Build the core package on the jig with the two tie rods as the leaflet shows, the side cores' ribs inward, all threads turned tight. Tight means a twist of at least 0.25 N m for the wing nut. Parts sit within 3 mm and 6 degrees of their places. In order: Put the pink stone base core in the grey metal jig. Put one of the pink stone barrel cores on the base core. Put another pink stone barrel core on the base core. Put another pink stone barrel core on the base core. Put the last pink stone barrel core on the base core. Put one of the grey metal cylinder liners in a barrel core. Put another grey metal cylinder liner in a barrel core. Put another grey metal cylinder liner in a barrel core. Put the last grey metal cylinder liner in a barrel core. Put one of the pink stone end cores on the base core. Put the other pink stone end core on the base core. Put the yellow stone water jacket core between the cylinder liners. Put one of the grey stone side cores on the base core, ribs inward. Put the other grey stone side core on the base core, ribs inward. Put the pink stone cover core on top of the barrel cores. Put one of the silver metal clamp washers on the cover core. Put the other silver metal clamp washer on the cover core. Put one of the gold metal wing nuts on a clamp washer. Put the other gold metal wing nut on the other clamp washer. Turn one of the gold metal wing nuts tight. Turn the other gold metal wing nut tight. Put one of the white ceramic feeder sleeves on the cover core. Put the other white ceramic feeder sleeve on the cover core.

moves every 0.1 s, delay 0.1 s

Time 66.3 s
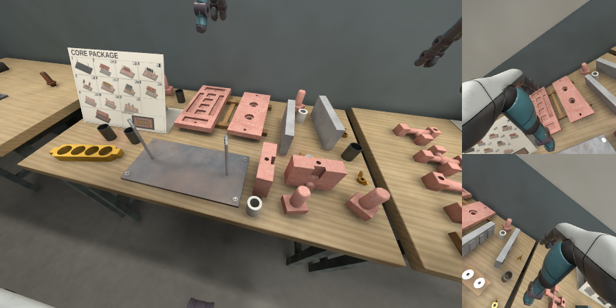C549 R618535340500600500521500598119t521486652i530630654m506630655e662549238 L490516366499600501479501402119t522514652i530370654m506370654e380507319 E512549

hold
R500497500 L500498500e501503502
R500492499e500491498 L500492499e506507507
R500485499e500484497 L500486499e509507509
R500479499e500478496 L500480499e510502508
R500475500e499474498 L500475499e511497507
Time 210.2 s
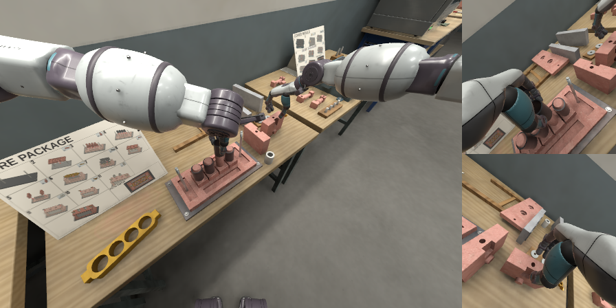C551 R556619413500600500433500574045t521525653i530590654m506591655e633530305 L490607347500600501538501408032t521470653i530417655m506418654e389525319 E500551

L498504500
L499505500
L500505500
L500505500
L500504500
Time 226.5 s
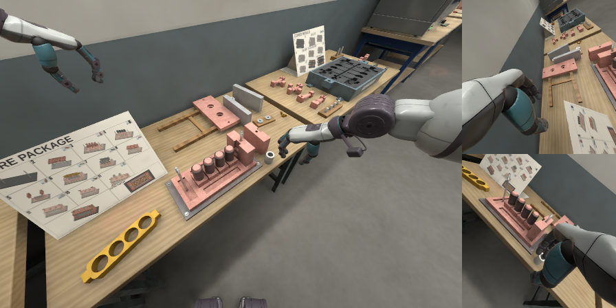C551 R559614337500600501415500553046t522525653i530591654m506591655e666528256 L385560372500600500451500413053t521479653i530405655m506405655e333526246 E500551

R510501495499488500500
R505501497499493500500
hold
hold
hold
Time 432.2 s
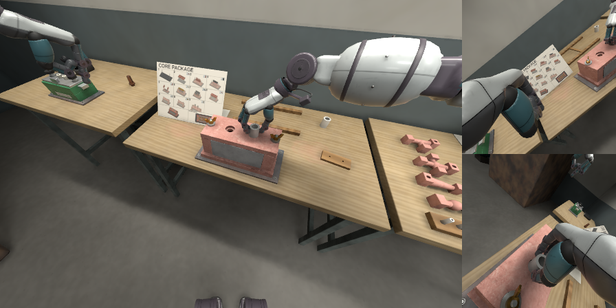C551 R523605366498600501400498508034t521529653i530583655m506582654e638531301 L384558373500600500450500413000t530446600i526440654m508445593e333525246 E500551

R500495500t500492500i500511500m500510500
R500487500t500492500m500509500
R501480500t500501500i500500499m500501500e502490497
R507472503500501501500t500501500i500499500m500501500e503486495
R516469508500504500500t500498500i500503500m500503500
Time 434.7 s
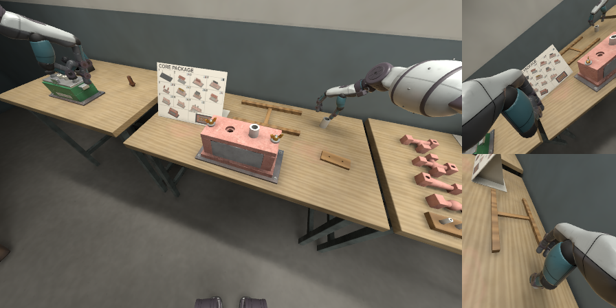C551 R628626423498600500449499586055t521520653i530596655m506596655e645544294 L384558373500600500450500413000t530446600i526440654m508445593e333525246 E500551

R518515511501505498500
R505512505
R499507501
hold
R499500500500500500500
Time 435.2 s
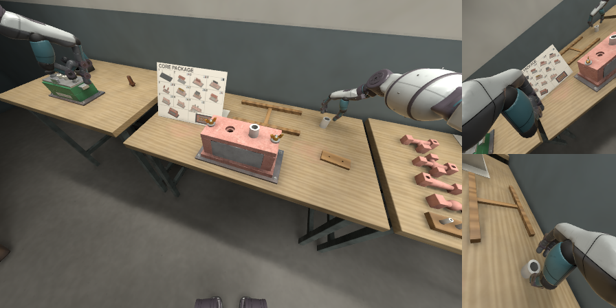C551 R637634428499600500457500590055t521520653i530596655m506596655e640550298 L384558373500600500450500413000t530446600i526440654m508445593e333525246 E500551

hold
hold
hold
hold
R500505499e499497502
R500511499500500499500e499502501
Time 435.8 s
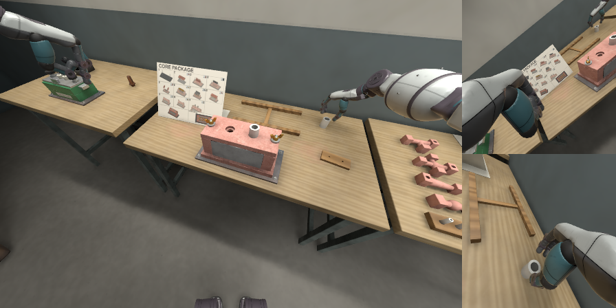C551 R637634428499600500457499590055t521520653i530596655m506596655e640550298 L384558373500600500450500413000t530446600i526440654m508445593e333525246 E500551

R500518499e498508501
R500524499t500503500i499497500m500498500e495513503
R501519500t500507500i499494500m500495500
R500513500m500495500
R500506500t500505500i500494500m500495500
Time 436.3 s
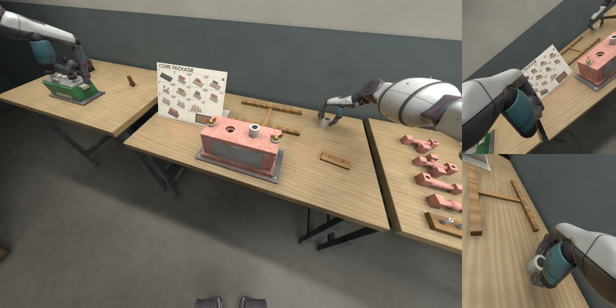C551 R637643428500600500457500590047t521525653i530592655m506593655e638554300 L384558373500600500450500413000t530446600i526440654m508445593e333525246 E500551

Rt500504500i500494500m500495500
Rt500504500i500494500m500495500
Rt500504500i500494500m500495500
Rt500504500i500494500m500495500
Rt500499500i500498500m500495500
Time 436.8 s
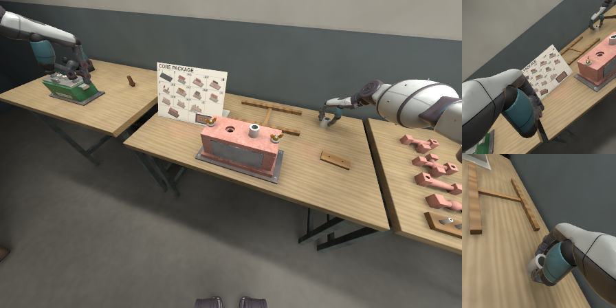C551 R637644428500600500457500590034t521530654i529584655m506585655e638555300 L384558373500600500450500413000t530446600i526440654m508445593e333525246 E500551

Rt500499500m500495500
Rt500505499i500495499m500499500
Rt501513498i500491498m500499499
Rt501517496i500489497m500498498
Rm500497498
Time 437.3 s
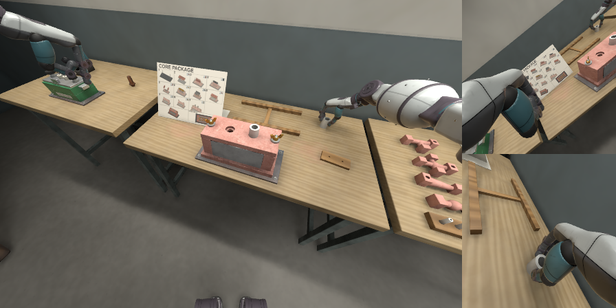C551 R637644428500600500457500590031t521531653i530581655m506582655e638555300 L384558373500600500450500413000t530446600i526440654m508445593e333525246 E500551

Ri500489497m500495498
Rt502515497m500495499
hold
Rt502516497i499488497
hold
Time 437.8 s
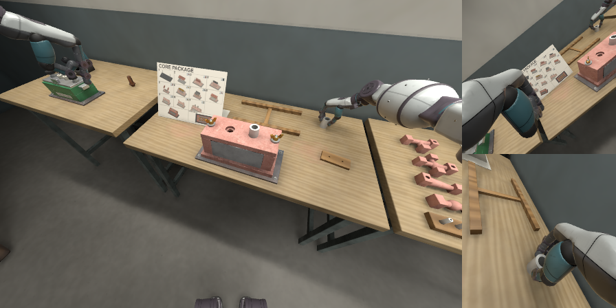C551 R637644428500600500457500590029t521532653i530581655m506582654e638555300 L384558373500600500450500413000t530446600i526440654m508445593e333525246 E500551

Rt502517496
hold
Rm501495498
Rt502518495i500487496
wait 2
R500491500t502519495i499487496m500494498
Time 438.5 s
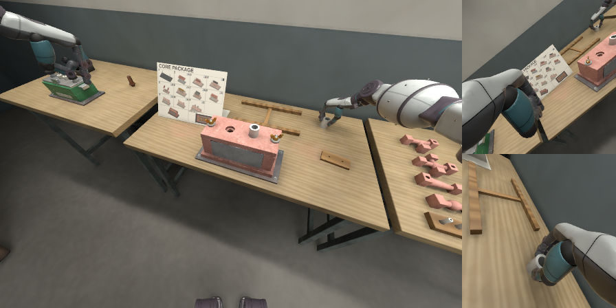C551 R637644428500600500457500590029t521532653i530580655m506582654e638555300 L384558373500600500450500413000t530446600i526440654m508445593e333525246 E500551

R497482499t503520495
R483474494
R466472487e519471484
R452473481e519467482
R446475479e514468486
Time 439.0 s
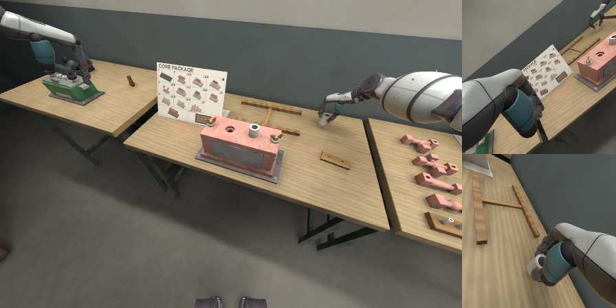C551 R629634425500600500457500590029t521532653i530580655m506582654e643546295 L384558373500600500450500413000t530446600i526440654m508445593e333525246 E500551

R443476479e510471488
R443478479e506474492
R444478479e503474494
R443476480e499475499
R443477479e497478501
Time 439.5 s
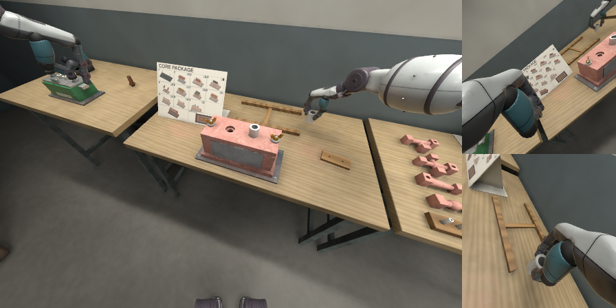C551 R600622414501600501457499590029t521532653i530580655m506582654e648531290 L384558373500600500450500413000t530446600i526440654m508445593e333525246 E500551

R443477479e495479503
R443477479e494480504
R444478479e491482507
R444477479e490483508
R443477479e487481510
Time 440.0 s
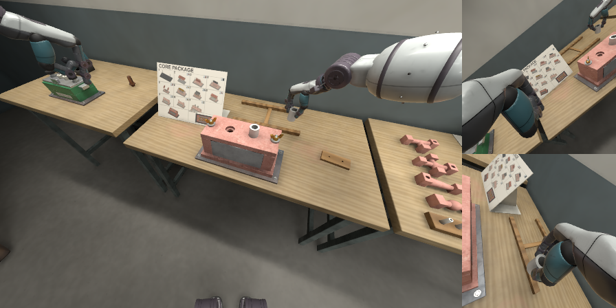C551 R570610403501600501457500590029t521532653i530580655m506582654e645520291 L384558373500600500450500413000t530446600i526440654m508445593e333525247 E500551

R443478479e485482512
R443478479e483484514
R443478480e480484516
R442484478e478487518
R441488478e474486520
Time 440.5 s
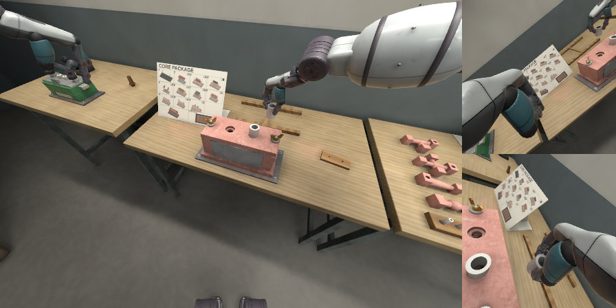C551 R540598391500600500457500590029t521532653i530580655m506582654e637510298 L384558373500600500450500413000t530446600i526440654m508445593e333525247 E500551

R440492478e471488522
R440498478e467493525
R441502478e465494525
R450505482e468497522
R462509486e474502518
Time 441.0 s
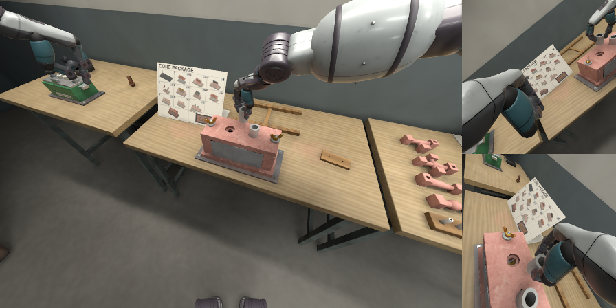C551 R509595379500600500457500590029t521532653i530580655m506582654e621505310 L384558373500600500450500413000t530446600i526440654m508445593e333525246 E500551

R479509493e485504511
R494509497e494505505
R501506500
R501504500
R500501500
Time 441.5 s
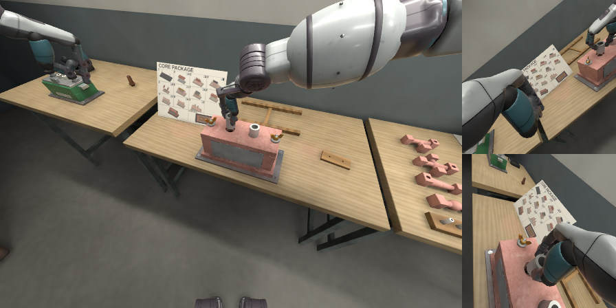C551 R498599375500600500457500590029t522532653i530580655m506582654e613506315 L384558373500600500450500413000t530446600i526440654m508445593e333525246 E500551

R500501500500501500500
R500500500
hold
hold
R500500500
R499502500501500501500
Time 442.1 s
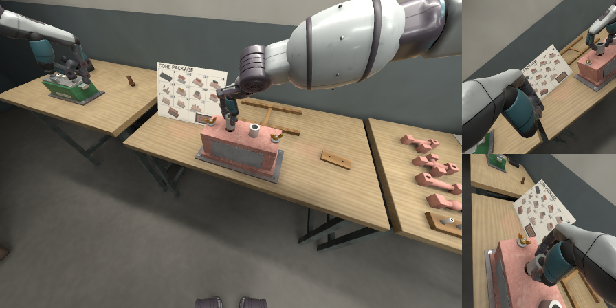C551 R499599375500600500457500591029t522532653i530580655m506582654e613506315 L384558373500600500450500413000t530446600i526440654m508445593e333525246 E500551

R499505500
R499506500501500501500
R499506500
R500506499
R500506500
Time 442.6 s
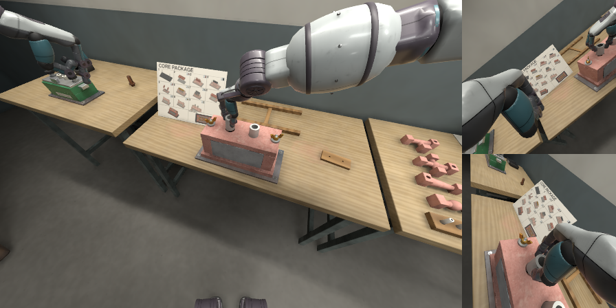C551 R498601375499600501458499591029t522532653i530580655m506582654e614509315 L384558373500600500450500413000t530446600i526440654m508445593e333525246 E500551

R500506500
R500506500
R500506500
R500506500
R500505500e498499501
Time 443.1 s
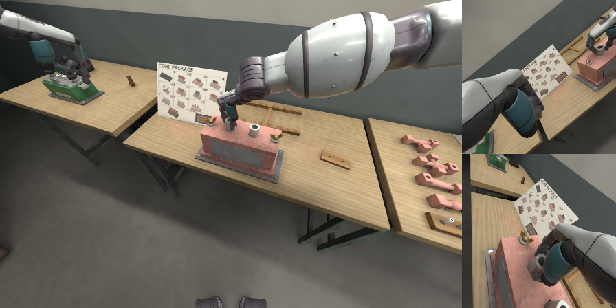C551 R498604375499600501458499591029t522532653i530580655m506582654e614511316 L384558373500600500450500413000t530446600i526440654m508445593e333525246 E500551

Re500499500
hold
hold
hold
R500500500t501510498i500493498m500497499
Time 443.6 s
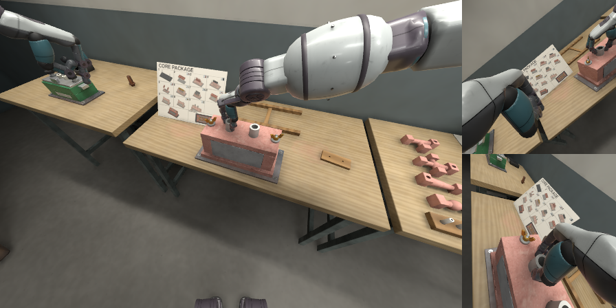C551 R498606375499600501458498591029t522532653i530580655m506582654e614511316 L384558373500600500450500413000t530446600i526440654m508445593e333525246 E500551

R500499500t499500500i500499500m500499500
Rt500499500i500501500m500501500
R500499500
Rt500500499i500501500m500501500
Ri500501500m500502500
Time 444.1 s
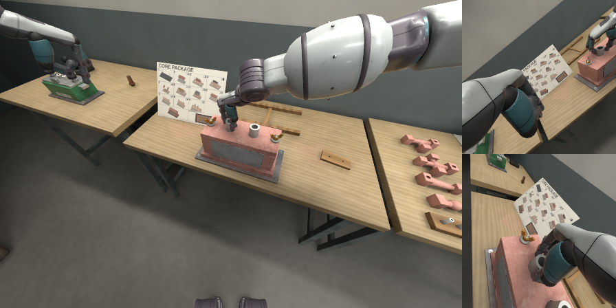C551 R498605375499600501458499591033t521529653i530582655m506583654e614511316 L384558373500600500450500413000t530446600i526440654m508445593e333525246 E500551

R500498500t500496500i500505500m500505500
R500495500t500492500i500511499m500508500
R500488500t500492501m500508500
R501480500t500496500e503488495
R508470500m500503500e509481489
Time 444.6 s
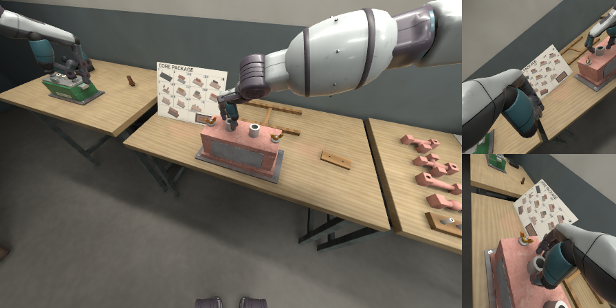C551 R498602375499600501457498591050t521522653i530593654m506592655e614510316 L384558373500600500450500413000t530446600i526440654m508445593e333525246 E500551

R519465499500499500500e517479482
R538469499e532484472
R554476499500499500500e544493464
R562480499499499500500e547499460
R563481499499498500500e545501458
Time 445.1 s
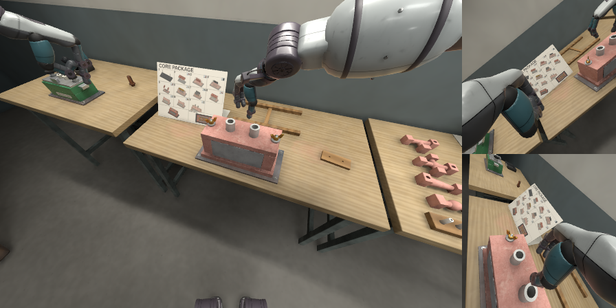C551 R516587375499600502456498590051t521522653i530594654m506594655e627502304 L384558373500600500450500413000t530446600i526440654m508445593e333525246 E500551

R562481500e541504458
R561480500499499500500e538507458
R561481499499499499500e535508458
R561480500499499499500e531508459
R562481499499499500500e527511461
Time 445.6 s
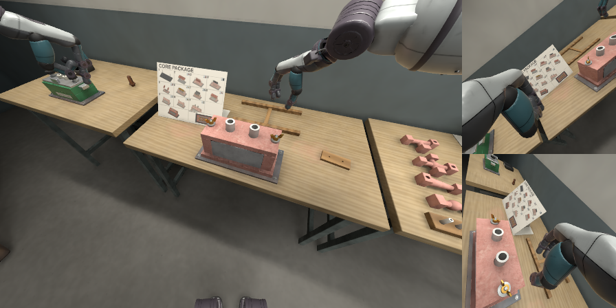C551 R549577375499600502454498589051t521522653i530594654m506594655e649505282 L384558373500600500450500413000t530446600i526440654m508445593e333525246 E500551

R562481499499499500500e527523463
R561480500499498499500
R562482500
R561480500499499499500
R561480499499499499500e512510474
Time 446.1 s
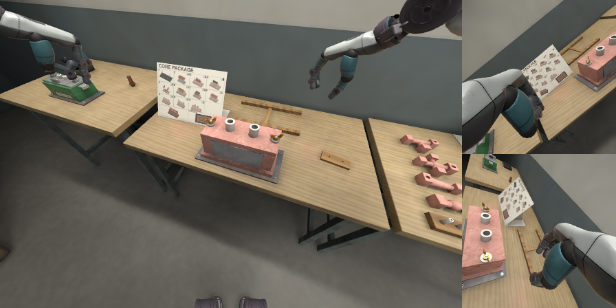C551 R581566375499600501451499587051t521522653i530594654m506594655e662515262 L384558373500600500450500413000t530446600i526440654m508445593e333525246 E500551

R560480499e510507476
R559481500500499500500e508508480
R551486500e506507484
R539493500499499499500e503504492
R521501501
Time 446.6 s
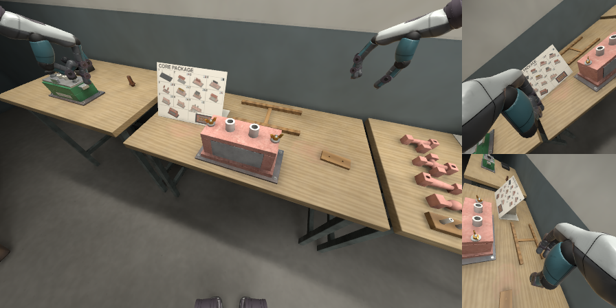C551 R611557375499600501450499586051t521522653i530594654m506594655e667520250 L384558373500600500450500413000t530446600i526440654m508445593e333525246 E500551

R506507501
R499507500
R499502500
hold
hold
